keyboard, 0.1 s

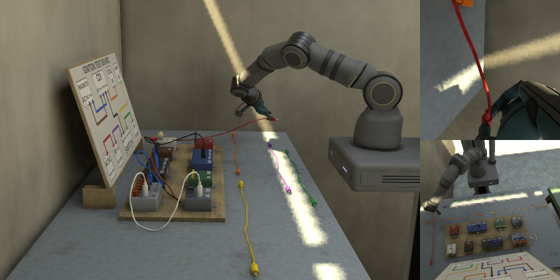R 241 384 1758, 75 66 -4, 0 6 100, 3, tips 15 27 91, 15 48 92, 5 38 53. Base. Camera 470, 0 26 97, 100 -1 0

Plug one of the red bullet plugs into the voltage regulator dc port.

> d4 r23 w1 k2 q1 j1 x3
